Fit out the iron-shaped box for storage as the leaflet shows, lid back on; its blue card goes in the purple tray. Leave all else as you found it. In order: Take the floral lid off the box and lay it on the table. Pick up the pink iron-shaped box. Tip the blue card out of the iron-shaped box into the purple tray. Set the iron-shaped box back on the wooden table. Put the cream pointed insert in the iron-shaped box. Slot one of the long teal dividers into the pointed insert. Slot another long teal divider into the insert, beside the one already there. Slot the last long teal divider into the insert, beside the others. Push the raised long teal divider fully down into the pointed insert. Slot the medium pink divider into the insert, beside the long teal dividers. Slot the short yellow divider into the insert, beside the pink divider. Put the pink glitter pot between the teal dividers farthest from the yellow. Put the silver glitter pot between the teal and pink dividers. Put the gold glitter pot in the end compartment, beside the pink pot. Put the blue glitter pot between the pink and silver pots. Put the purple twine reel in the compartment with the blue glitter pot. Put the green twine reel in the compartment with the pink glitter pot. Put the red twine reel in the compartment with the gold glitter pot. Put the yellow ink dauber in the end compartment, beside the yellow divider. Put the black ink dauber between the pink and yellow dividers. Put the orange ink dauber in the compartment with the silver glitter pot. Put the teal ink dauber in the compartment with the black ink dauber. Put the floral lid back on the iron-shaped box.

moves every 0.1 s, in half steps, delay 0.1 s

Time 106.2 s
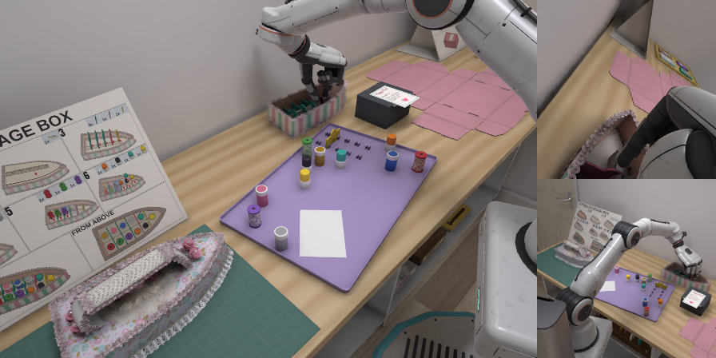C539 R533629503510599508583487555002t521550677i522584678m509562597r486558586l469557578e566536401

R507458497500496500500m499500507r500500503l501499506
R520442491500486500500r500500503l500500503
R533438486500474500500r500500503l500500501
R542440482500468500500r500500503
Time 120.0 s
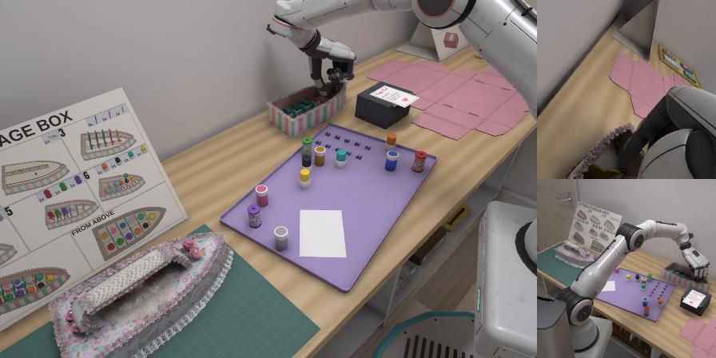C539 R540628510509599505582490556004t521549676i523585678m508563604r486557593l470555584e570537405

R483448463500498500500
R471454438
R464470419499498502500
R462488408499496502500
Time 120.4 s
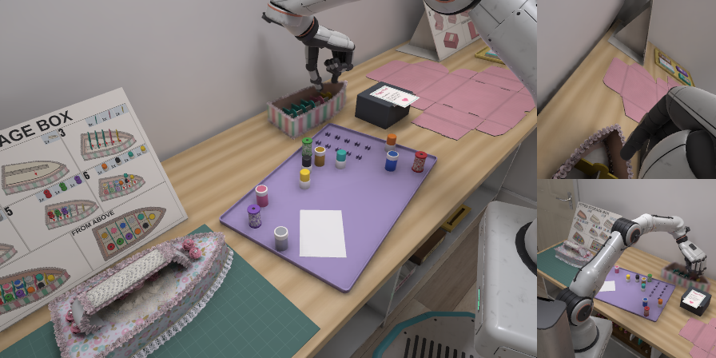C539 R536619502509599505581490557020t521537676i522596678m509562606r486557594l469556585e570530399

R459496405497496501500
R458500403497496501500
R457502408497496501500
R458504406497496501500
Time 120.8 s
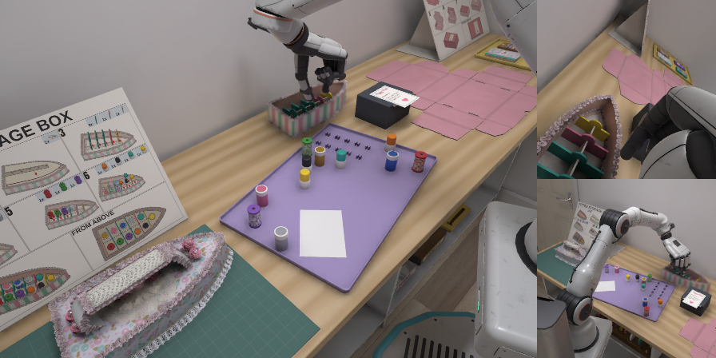C539 R527617482508600506580491560021t521537676i522596678m509562606r486557594l469556585e569520388

R458506403
R458504403496498502500
R458504406496496502500
R458504406496496502500
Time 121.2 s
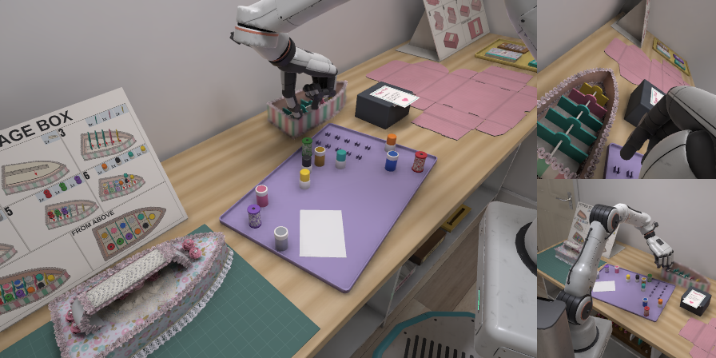C539 R518619462507600505578492562021t521537676i522596678m509562606r486557594l469556585e568515378

R458504406496496502500
R457504408497496501500
R457504408497496501500
R458504406496496502500
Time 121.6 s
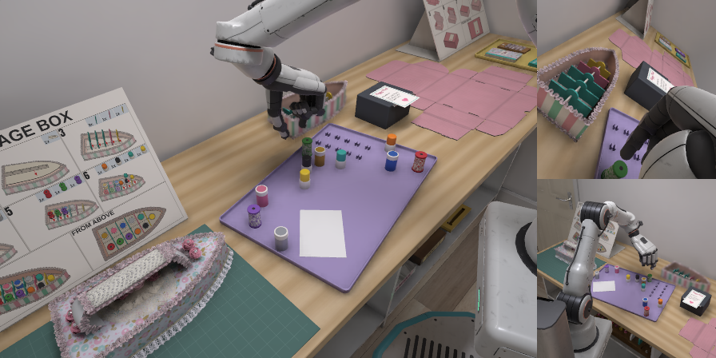C539 R508620441506600505576493564021t521537676i522596678m509562606r486557594l469556585e565513370

R458504406498496503500
R459504409498496503500
R457504408496496502500
R461504413
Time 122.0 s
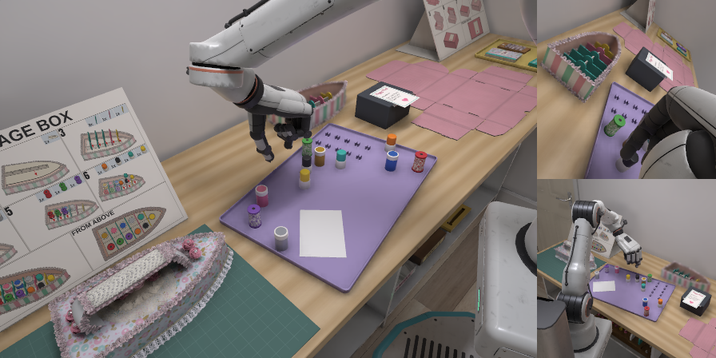C539 R498621421504600504574494567021t521537676i522596678m509562606r486557594l469556585e563513362

R464504419496496502500
R472508437
R483516460
R491516480
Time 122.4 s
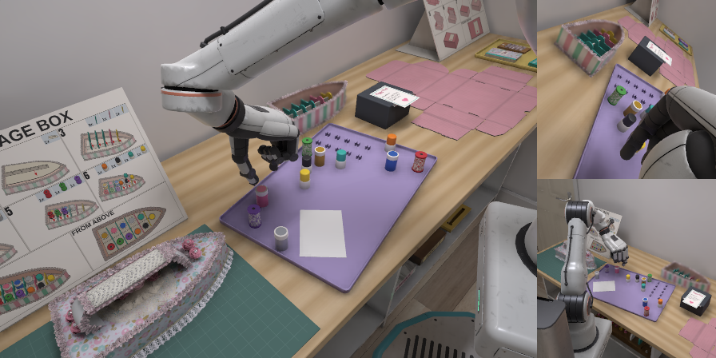C539 R491622403503600504573495568021t521537676i522596678m509562606r486557594l469556585e559514355

R497506493
hold
R502498501
hold
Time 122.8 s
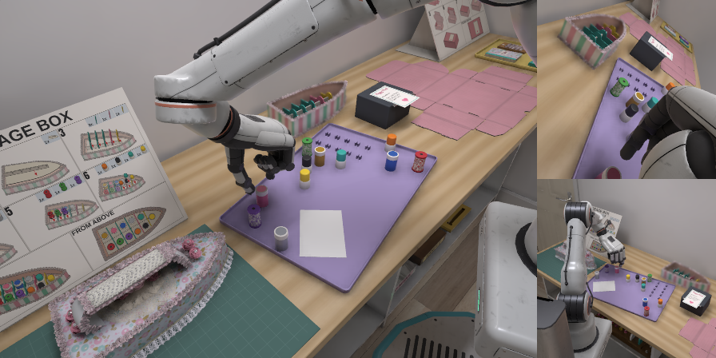C539 R489624400503600503573496568021t521537676i522596678m509562606r486557594l469556585e557515355

hold
hold
R503498502
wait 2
R502500501
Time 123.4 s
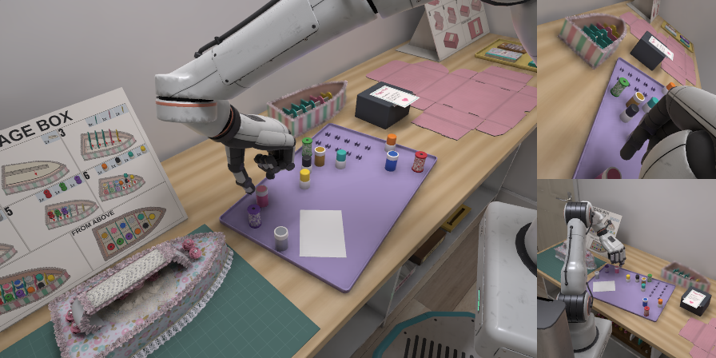C539 R489624401503600502573496568021t521537676i522596678m509562606r486557594l469556585e558515355

hold
R502500501
R503508499
R504520500500498500500
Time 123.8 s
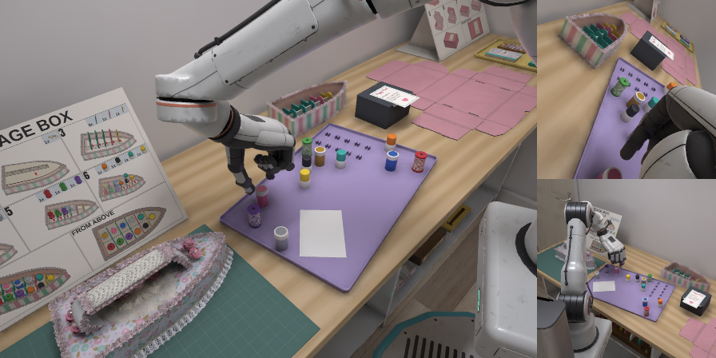C539 R489625401503600503573496568021t521537676i522596678m509562606r486557594l469556585e557515355

R504524500
R503520499
R503512499
hold
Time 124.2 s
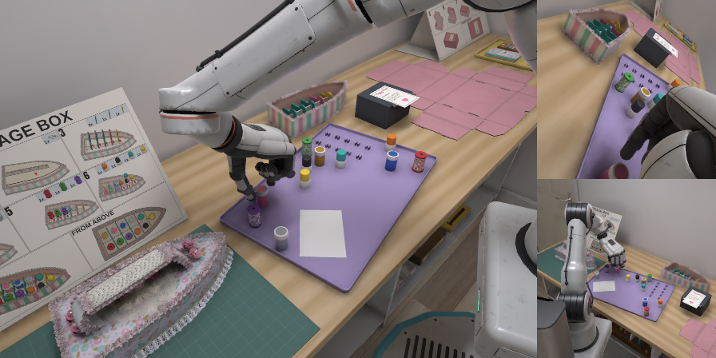C539 R489630401503600503572496569021t521537676i522596678m509562606r486557594l469556585e556517355

hold
Rm499500500
Rt500503500i500497500
Rt500505500i500494500
hold
Rt500504500i501494500
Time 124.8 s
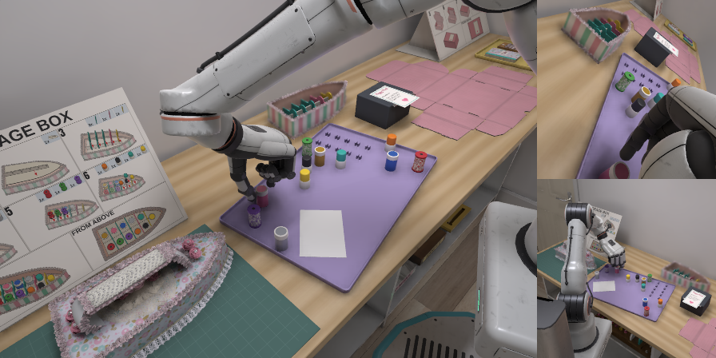C539 R489630401503600503572496569017t521539676i522594678m508562605r486557594l469556585e556517355

Rt500504500i501495499
hold
Rt501500500i500499500
Rt501502499i500497499m500500499r500500499l501500499
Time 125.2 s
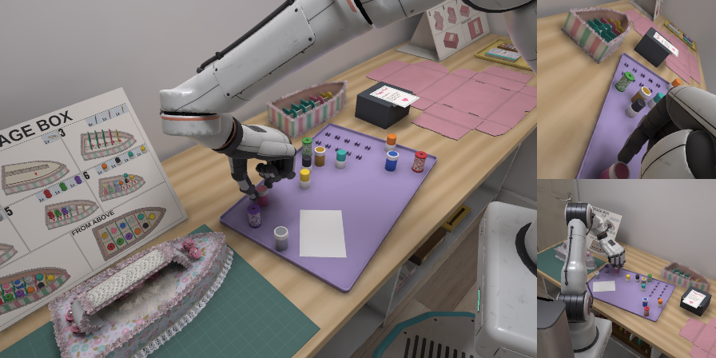C539 R489630401503600503572496569011t521543677i523588678m508562606r486557594l469556585e556517355

Rt501506498i501493498m500500496r500500496l501501497
Rt501509498i501490497m500500495l501501496
R502496501t500509498m501500495r500500496l501501496
R502480504i499492498m501500496r500500496l501501496
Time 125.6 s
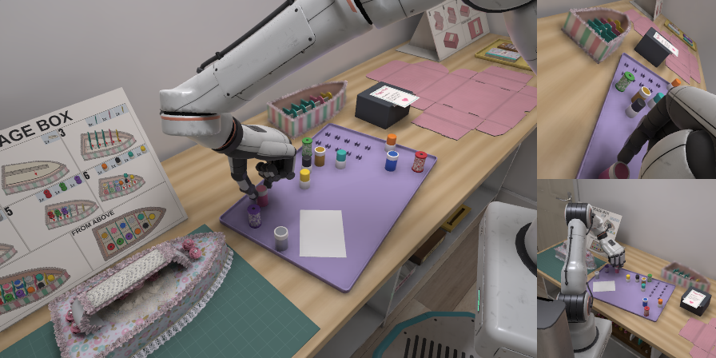C539 R489630401503600503572496569010t522543676i524587678m508562602r486557591l470556582e556517355

R505464510i500492498m501500496r500500496
R512456534500498500500m500500496r500501496l500501497
R517458561500496500500t501509498m500500496r500501496l500500497
R520466582500496500500m500500496r500501496l500501497
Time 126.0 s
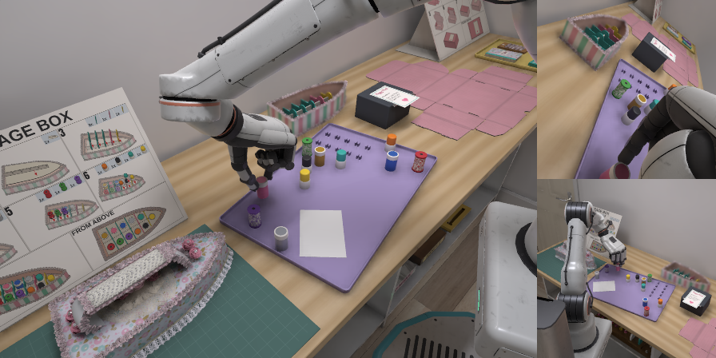C539 R490624404503600503572496570009t521544676i522586678m509562597r486558586l470557578e559514356

R523474593500496500500m500500496r500501496l500501497
R522480598502496501500m500500496r499501497l500501497
R524480599502496501500
R523484596502494501500m500501497r499502498l500501498
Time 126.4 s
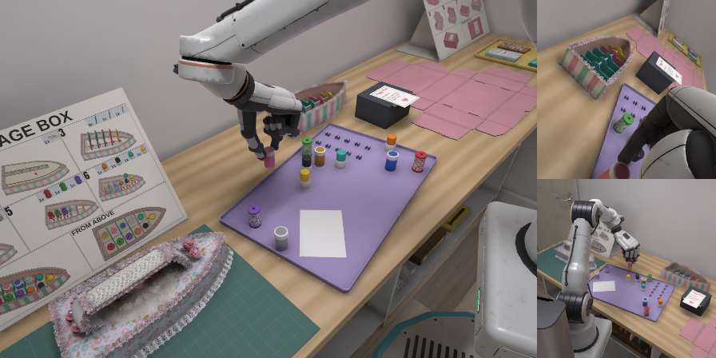C539 R494618424503600502569497572009t521544676i523586678m509563592r486559581l469559574e562513363

R524484599503494499500
R524484599503496499500
R524484599502496501500
R523484596502494501500
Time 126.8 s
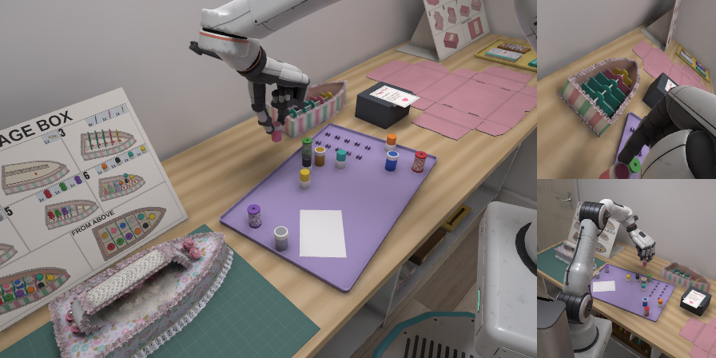C539 R499615445503600502567497575010t521544676i523586678m509564589r485560580l469560572e564514371

R523482596
R522484598504496500500
R524486599503494499500
R523488596502494501500
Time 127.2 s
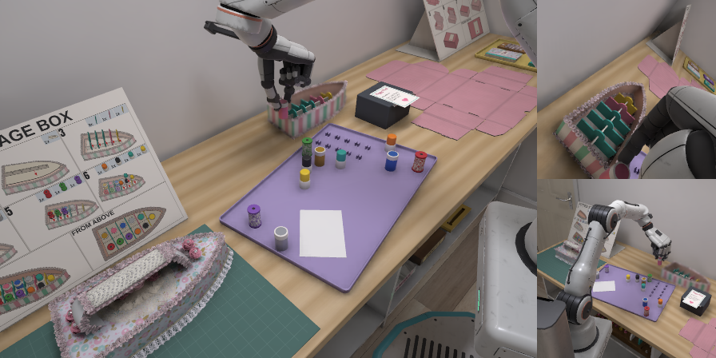C539 R504612467503600502564497577010t521544676i523587678m509564589r485560580l469560572e566518379

R523490593503496502500
R520500587503496502500
R517512573502496501500
R512522548
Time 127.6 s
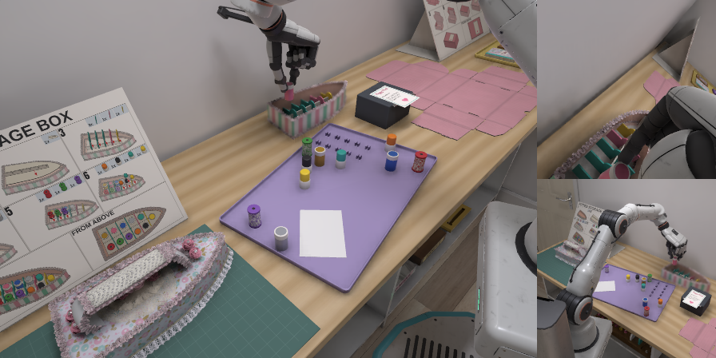C539 R509610488503600502561497579010t521544676i523587678m509564589r485560580l469560572e566524389

R505526525504498500500
R501516506
R501506498
hold
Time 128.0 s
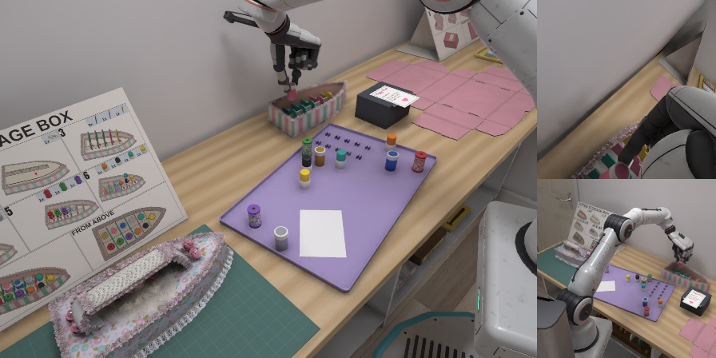C539 R510615495503600503560496580010t521544676i523587678m509564589r485560580l469560572e565528393

hold
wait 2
R500498496
R499498494
hold
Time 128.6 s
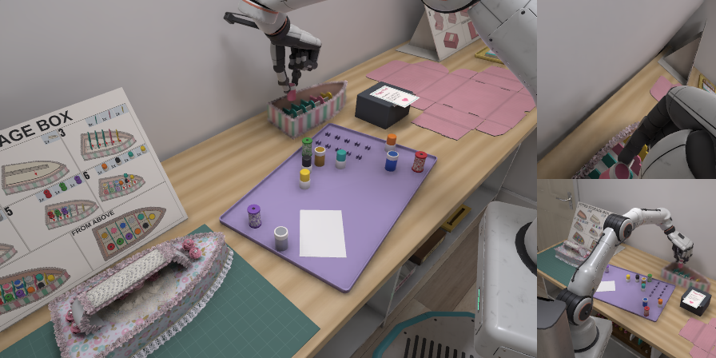C539 R510615495503600503560496580010t521544676i523587678m509564589r485560580l469560572e565528393

hold
hold
R503502499499500502500
R506508499
R506522499
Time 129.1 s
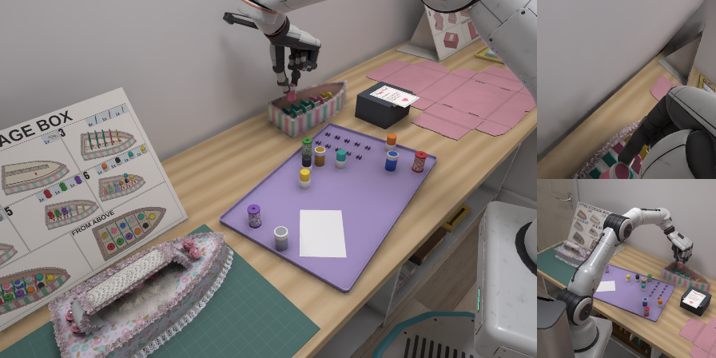C539 R510615495502600503560496580010t521544676i523587678m509564589r485560580l469560572e565528393

R501534498
R501542498
R501544498
R501538498
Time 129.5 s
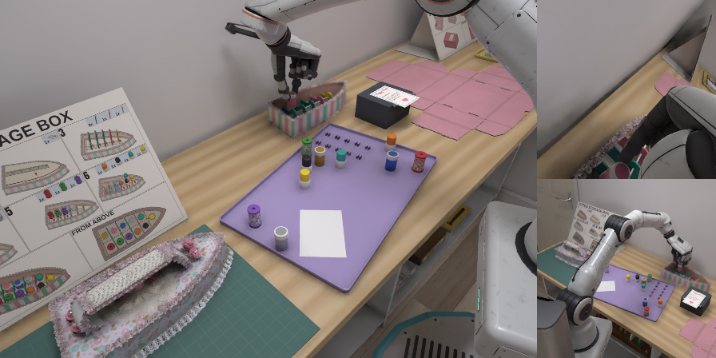C539 R510623495502600503560497580010t521544676i523587678m509564589r485560580l469560572e565530394

R501528498
R501514498
hold
hold
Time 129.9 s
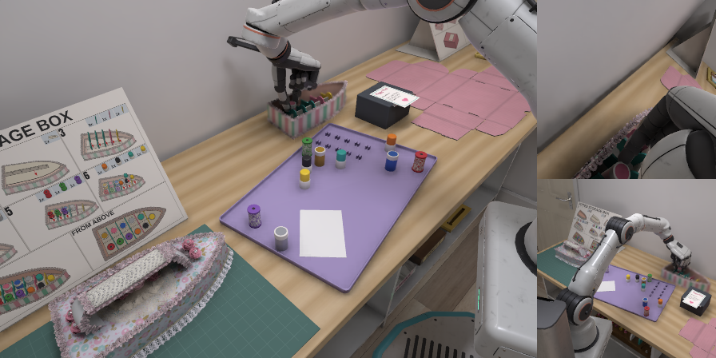C539 R510630495502600503560497580010t521544676i523587678m509564589r485560580l469560572e563532395

hold
R501498498
Rt500504499i500496499
Rt499500500i500499500
Rt500499500i500501500
Rt500498500i500502500
Rt501498500i500502500
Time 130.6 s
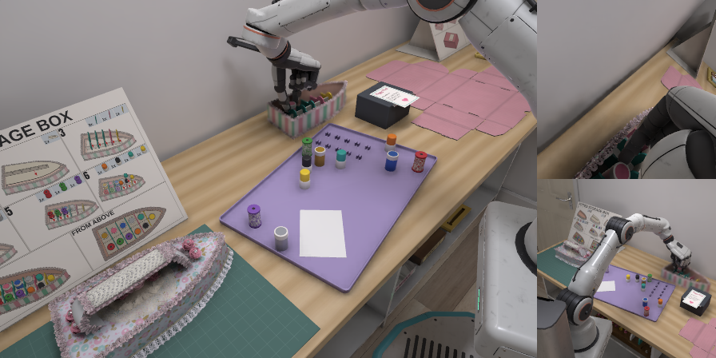C539 R510630495502600503560497580012t520542676i522587678m509564589r485560580l469560572e563532395

Rt501497500i500503500
Rt500495500i499507500m500499506r500500504l501498504
Rt500496500r500498505l500498504
Ri499505500m500499511r500497510l501497508
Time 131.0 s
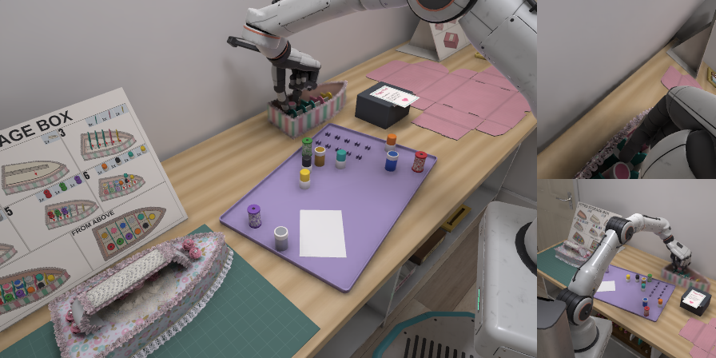C539 R510630495502600503560496580017t521539676i522592678m509563590r485560580l469559573e563532395

Rl500499505
R501488498m499501506r500500505l500500504
R501470498m499500503r500500503l501500502
R501444498m500500503r500500503l501500502
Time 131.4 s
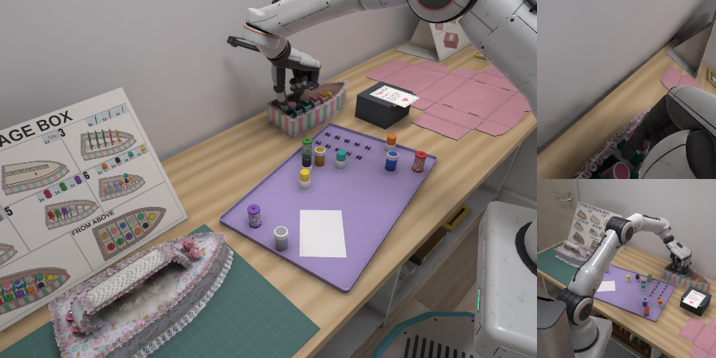C539 R510629495502600503560497580021t521537676i521597678m509562601r486557590l469557580e564532395

R502424497m500500503l501500502
R501424477m500500503r500500502l500500502
R496440440
R492462409l501499501
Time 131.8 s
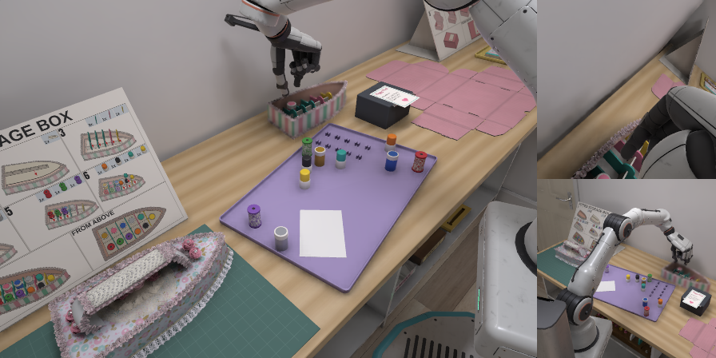C539 R510615493502600503560497580022t521537676i522597678m509562604r486557593l469557583e566526392

R491484396l501499501
R491500392
R491508392
R490512394
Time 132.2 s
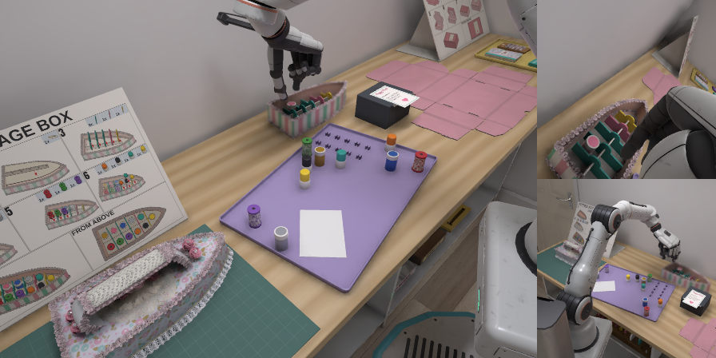C539 R508610472501600504560496580021t521536676i522597678m509561605r486557594l470556584e569515380

R491512392
R491512392
R492512395
R492514395
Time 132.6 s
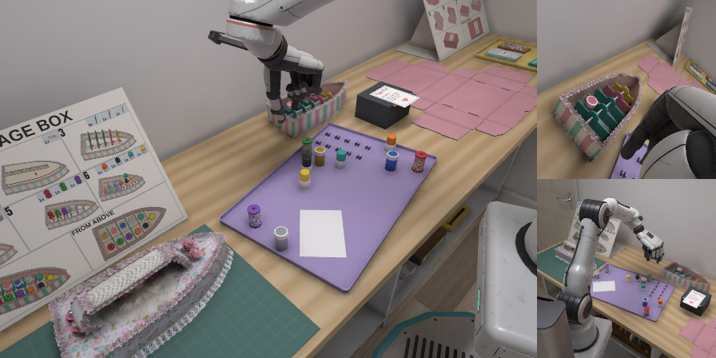C539 R506612449502600504560496580021t521536676i522597678m509561605r486557594l470556584e572508369

R492512395
R491512392
R492512395
R490514394
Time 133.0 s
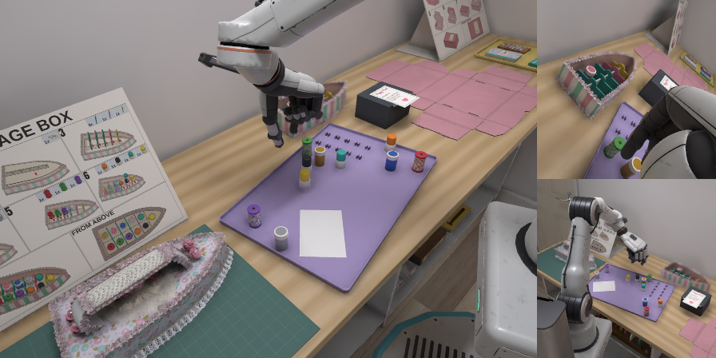C539 R504615427502600504560495580021t521536676i522597678m509561605r486557594l470556584e573505360

R490512394
R494512396
R492512395
R492512395
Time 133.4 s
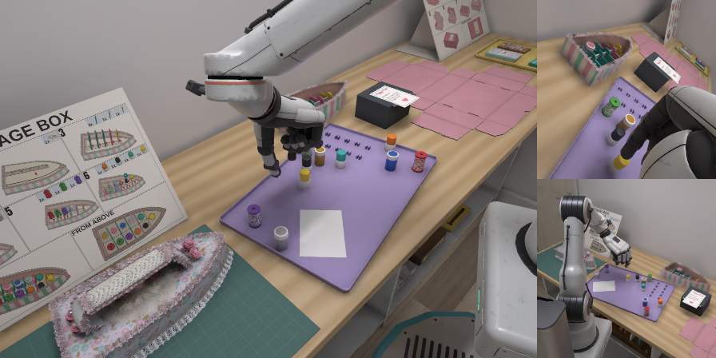C539 R502618403502600504560495580021t521536676i522597678m509561605r486557594l470556584e573504352

R492512395
R493512400
R494512410
R495514427
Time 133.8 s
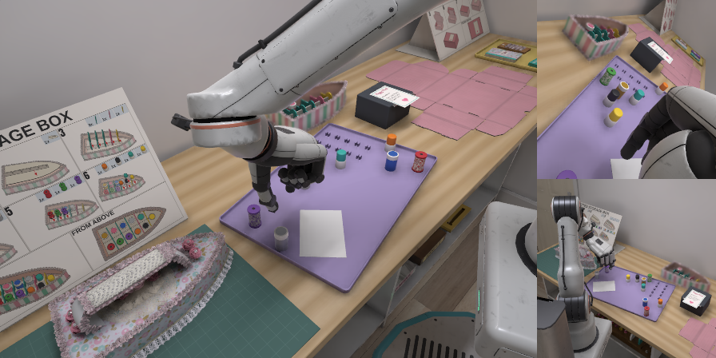C539 R500620381502600505560495580021t521536676i522597678m509561605r486557594l470556584e571504345

R496520452
R499518476
hold
R503500499
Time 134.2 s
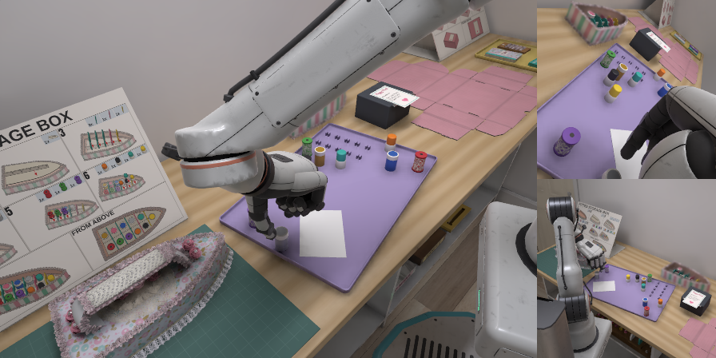C539 R499624369502600504560495580021t521536676i522597678m509561605r486557594l470556584e569506341

hold
hold
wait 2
R502498504
hold
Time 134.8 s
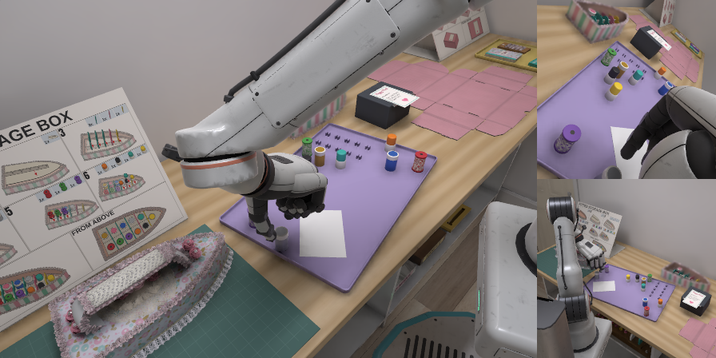C539 R499624369502600503560496580021t521536676i522597678m509561605r486557594l470556584e569506341

hold
hold
R504510500
R506520502
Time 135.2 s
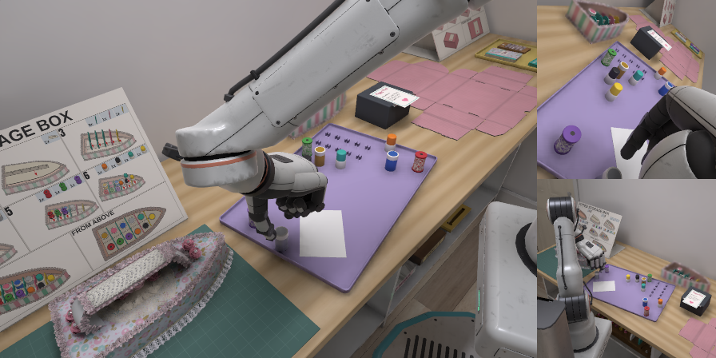C539 R499625369502600503560496580021t521536676i522597678m509561605r486557594l470556584e569506341

R504524500
R504520500
R503512502
hold
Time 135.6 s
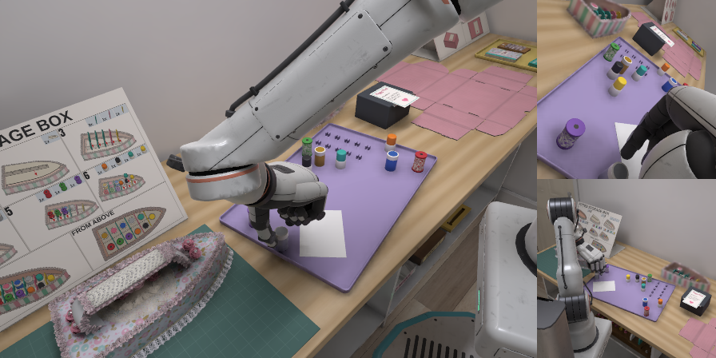C539 R499630369502600503560496580021t521536676i522597678m509561605r486557594l470556584e567507341

hold
hold
R503498499t501505500i500494500
Rt500510500i500489500
Rt500503499i500496499m500500499r500500499
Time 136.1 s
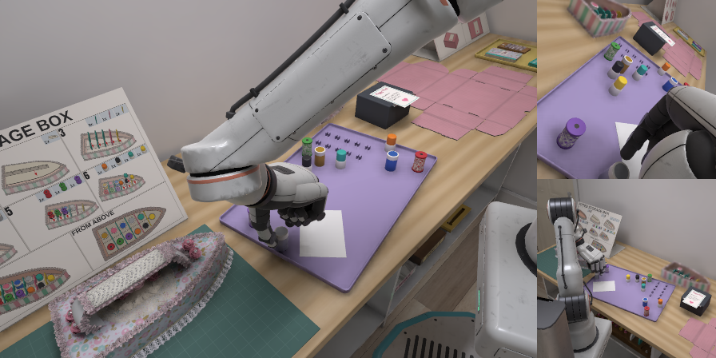C539 R499630369502600503560496580018t521539676i522594678m509561605r486557594l470556584e567507341

Rt500499500i500498500m500500501r500499500
Rt500499500i500498500
Rt501504499i501494499m500500499r500500499l500500499
Rt501509499i501490498m500500495r500500496l501500496
